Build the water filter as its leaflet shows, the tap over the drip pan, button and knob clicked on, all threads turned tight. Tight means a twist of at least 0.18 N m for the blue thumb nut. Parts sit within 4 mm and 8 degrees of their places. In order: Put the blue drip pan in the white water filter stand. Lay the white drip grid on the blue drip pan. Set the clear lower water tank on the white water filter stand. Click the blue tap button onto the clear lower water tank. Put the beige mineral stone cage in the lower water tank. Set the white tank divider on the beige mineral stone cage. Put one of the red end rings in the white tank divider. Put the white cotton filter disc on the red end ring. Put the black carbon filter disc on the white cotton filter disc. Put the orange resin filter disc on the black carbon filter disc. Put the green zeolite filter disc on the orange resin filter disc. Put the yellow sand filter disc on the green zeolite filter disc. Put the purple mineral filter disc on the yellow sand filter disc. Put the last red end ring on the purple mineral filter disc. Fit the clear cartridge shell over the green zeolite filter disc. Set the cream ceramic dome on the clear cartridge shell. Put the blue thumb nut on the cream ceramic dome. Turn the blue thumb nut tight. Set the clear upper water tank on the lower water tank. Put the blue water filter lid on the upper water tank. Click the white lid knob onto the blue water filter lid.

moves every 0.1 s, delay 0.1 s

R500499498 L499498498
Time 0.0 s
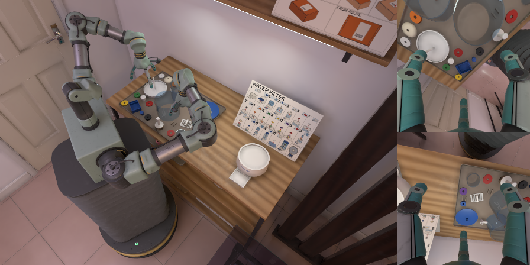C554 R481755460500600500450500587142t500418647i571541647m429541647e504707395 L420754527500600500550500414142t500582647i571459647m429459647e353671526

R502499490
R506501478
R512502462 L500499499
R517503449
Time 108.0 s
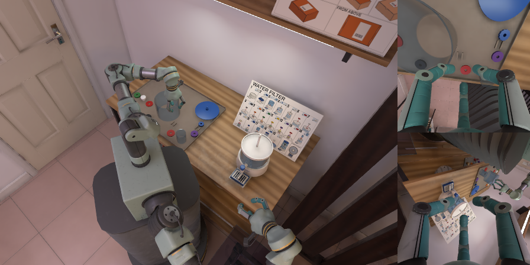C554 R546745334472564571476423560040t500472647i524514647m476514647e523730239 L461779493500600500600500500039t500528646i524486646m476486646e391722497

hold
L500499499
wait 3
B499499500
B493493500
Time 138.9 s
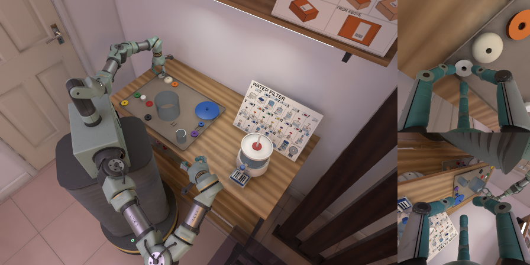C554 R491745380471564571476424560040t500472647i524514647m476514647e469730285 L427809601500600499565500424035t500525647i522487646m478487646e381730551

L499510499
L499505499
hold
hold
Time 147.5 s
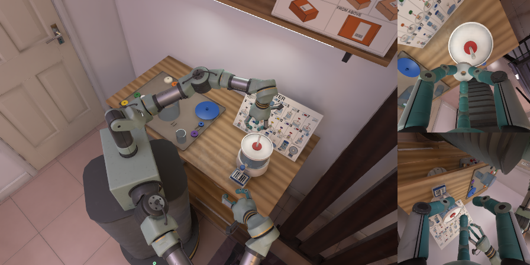C554 R534745342472564571477423560040t500472647i524514647m476514647e507729250 L566741428499600501565501424028t500519646i520489647m479488647e498693456

B511480499
hold
hold
hold
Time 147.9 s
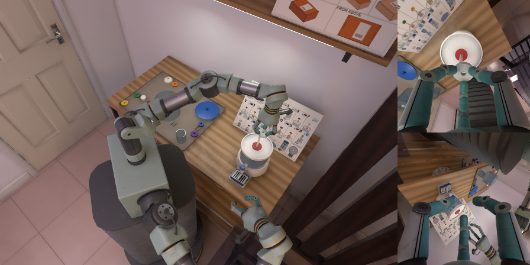C554 R540745337472564571477423560040t500472647i524514647m476514647e515729243 L572741423499600501565501424028t500519646i520489647m479488647e506693450

hold
hold
hold
hold
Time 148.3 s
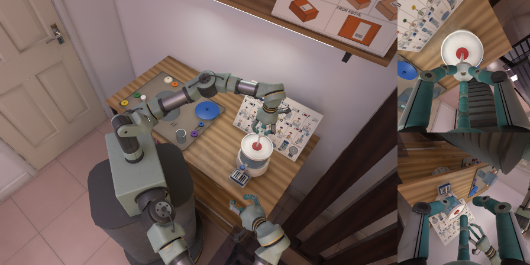C554 R539745338472564571477423560040t500472647i524514647m476514647e515729243 L571741424500600500565501424028t500519646i520489647m479488647e506693449

hold
hold
L494505505
R499499500 L494511508
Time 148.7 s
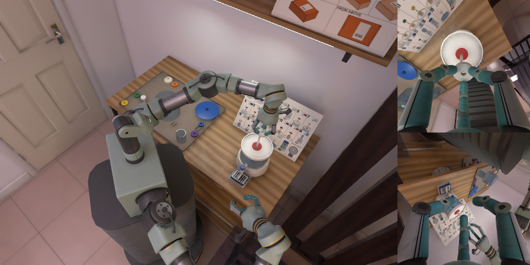C554 R539745337472564571477423560040t500472647i524514647m476514647e515729243 L571741424500600500565501424028t500519646i520489647m479488647e506693449

L494515508
L496514505
L497514502
L497516501
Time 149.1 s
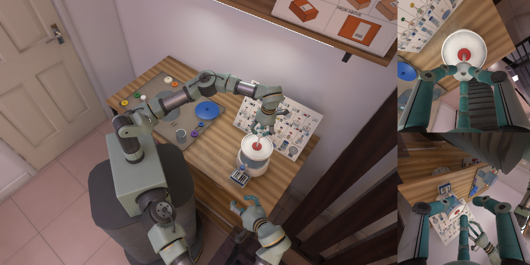C554 R539745337472564571477423560040t500472647i524514647m476514647e515729243 L570746425500600500565501424028t500519646i520489647m479488647e505695453

L498524501
L498535501
L498540501
L498541501
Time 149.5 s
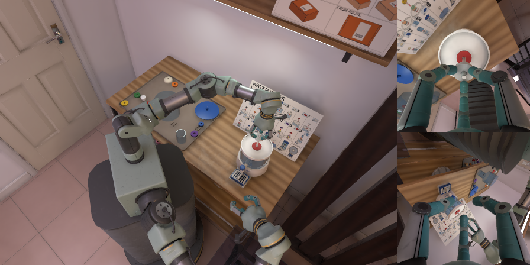C554 R539745337472564571477423560040t500472647i524514647m476514647e515729243 L570755425500600500565501424028t500519646i520489647m479489647e506700455

L498537501
L498533500
L498525500
L498518500
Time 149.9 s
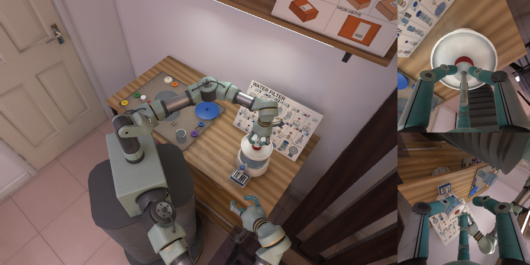C554 R539745337472564571477423560040t500472647i524514647m476514647e515729243 L570767425499600500565501424028t500519646i520489647m479489647e507708457

hold
L498503501
hold
hold
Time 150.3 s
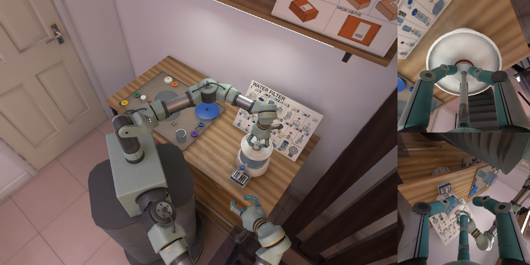C554 R539745337472564571477423560040t500472647i524514647m476514647e515729243 L570771425500600500565501424028t500519646i520489647m479489647e507711458

hold
hold
L497499502
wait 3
L498499501i485508493
Lt500495497i491505495m509505495
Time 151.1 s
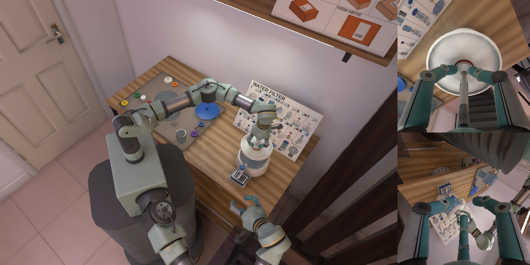C554 R539745337472564571477423560040t500472647i524514647m476514647e515729243 L570771426500600500565501424028t500519646i520489647m479489647e507711458

Lt500507500i502499499m499499499
Lt500515500i509494500m492494500
Lt500516500i511493500m490493500
Li509494501m491494501
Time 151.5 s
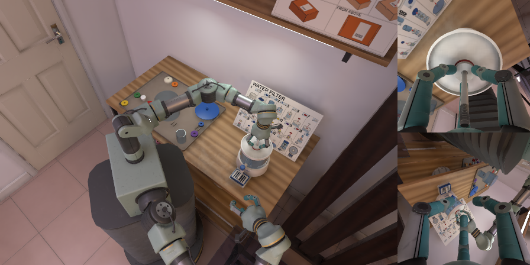C554 R539745337472564571477423560040t500472647i524514647m476514647e515729243 L570771426499600500565501424040t500529646i524487646m476486646e507711458

Lt500504500
Li501499500m499499500
L498496500
L498483500
L498466500
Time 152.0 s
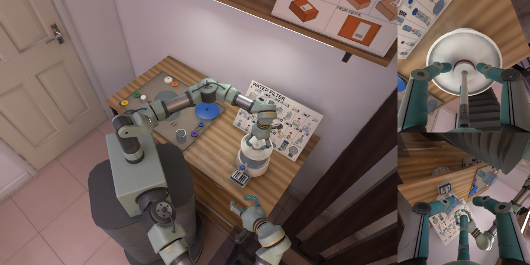C554 R539745337472564571477423560040t500472647i524514647m476514647e515729243 L570771426499600500565501424054t500536646i530483647m470482647e507711458

L498447501
L495435503500499499500
L488431508500496500500
L479436516500493500500e484464509
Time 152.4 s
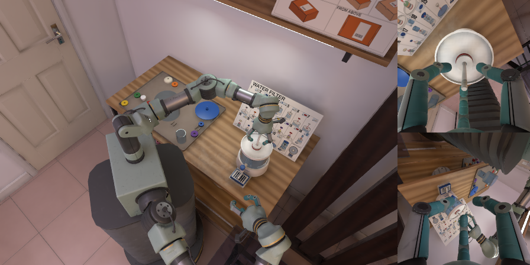C554 R539745337472564571477423560040t500472647i524514647m476514647e515729243 L570757426500600501565501424054t500535646i530483647m470482646e506702456

L465456527500487500500
L453478537500483500500
L445499544500479500500
L442509546500478500500
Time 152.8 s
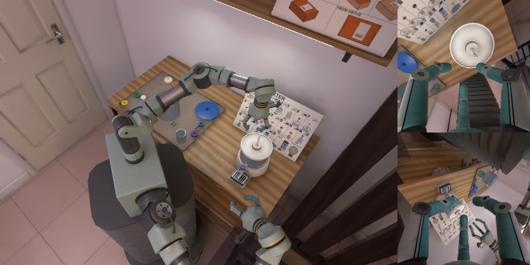C554 R539745337472564571477423560040t500472647i524514647m476514647e515729243 L561741433500600501574500432054t500536646i530483647m470482646e498693465

L441514546500478501500
L441515545499478501500
L442514545499479501500
L442514545500478500500
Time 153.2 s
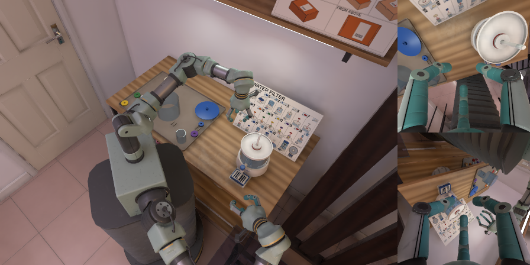C554 R539745337472564571477423560040t500472647i524514647m476514647e515729243 L542745448500600501588500453054t500535646i530483647m470482646e482696485

L442515545500479500500
L442515545500478501500
L442515545500478501500
L443515545500478501500
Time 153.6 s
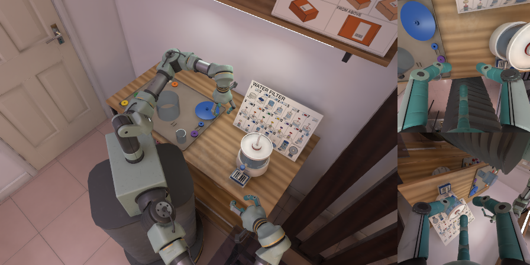C554 R539745337472564571477423560040t500472647i524514647m476514647e515729242 L523750463501600500597499476054t500535646i530483647m470482646e463702499

L443515545500479500500
L443515545500479500500
L442515545500479500500
L442515545500478501500
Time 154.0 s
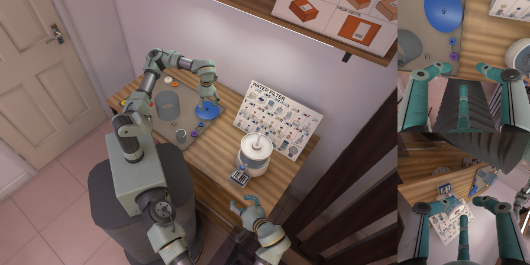C554 R539745337472564571477423560040t500472647i524514647m476514647e515729243 L504755478501600500600499501054t500535646i530483647m470482646e441708508

L441515544500478501500
L441514542500478500500
R499499500 L439515538500478500500
L436515533500478500500
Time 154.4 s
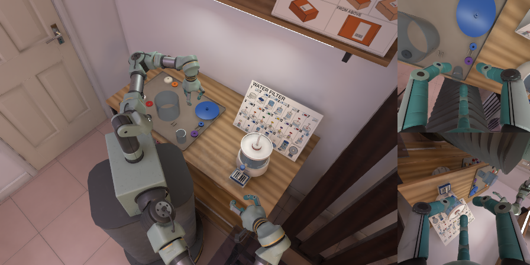C554 R539745338472564571477423560040t500472647i524514647m476514647e515729243 L485760492500600500597500526054t500535646i530483647m470482646e418715510

L433516528500477501500
L431515523500477501500
L430515517501477501500
L429515512501478500500
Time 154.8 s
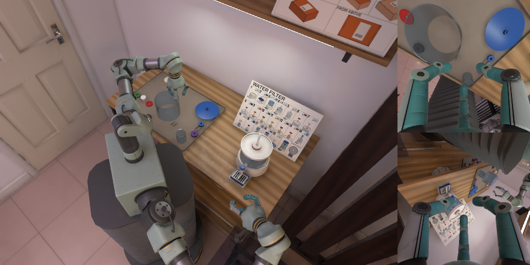C554 R539745338472564571477423560040t500472647i524514647m476514647e515729243 L463766502500600500587500550054t500535646i530483647m470482646e394723506

L428515507501478500500e436522464
L428515503500478500500e438521459
L428514501500478500500e442519455
L429516500500479501500e446516452
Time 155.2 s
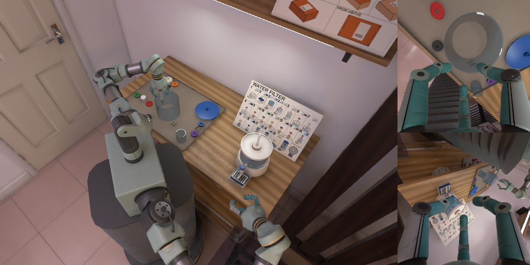C554 R539745338472564571477423560040t500472647i524514647m476514647e515730243 L439771506501600500571499570054t500535646i530483647m470482646e372730494

L437526501500482501500
L449538501500485501500
L467545500500490500500
L481546500500494500500e488525478
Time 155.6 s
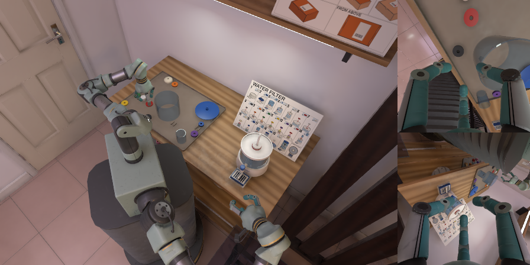C554 R539745338472564571477423560040t500472647i524514647m476514647e515730243 L418779506500600500554500584054t500535646i530483647m470482646e356736478

L492542499e496524487
L497536500e500521492
L499524499
hold
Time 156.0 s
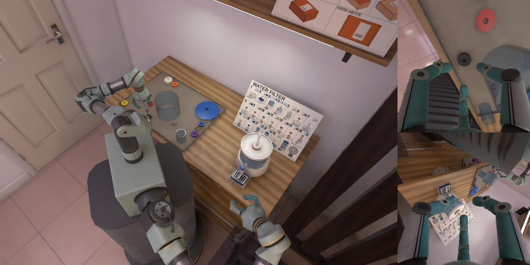C554 R539745338472564571477423560040t500472647i524514647m476514647e515730243 L413794506500600500549500587054t500535646i530483647m470482646e353744472

hold
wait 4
L500499499
hold
hold
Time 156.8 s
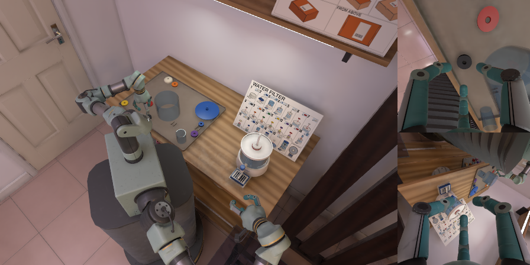C554 R539745338472564571477424560040t500472647i524514647m476514647e515730243 L413797506500600500549500587054t500535646i530483647m470482646e353745471

hold
L501510499e500501500
L501522498e501502500
L501534498e500504499
